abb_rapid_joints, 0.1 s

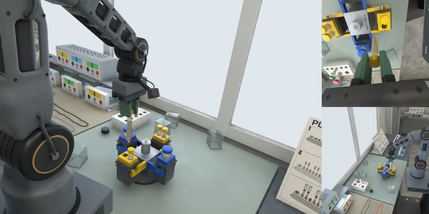R joints 6 -5 131 0 54 93, 360 -31 263, 0 1 -100, -99 16 0, 19. Torso joints 589. Base. Camera -191 -369 591, 83 35 -43, 43 -90 9
MoveAbsJ [6.1,-5.4,131.2,0.5,54.0,93.0], vmax, fine, tool0;
g_MoveTo 19.2;
Set_torso [589.2];
Set_base [0.0,0.0,0.0];

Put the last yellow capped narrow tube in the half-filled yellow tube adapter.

MoveAbsJ [6.9,-6.0,132.7,0.3,53.2,94.4], vmax, fine, tool0;
g_MoveTo 10.2;
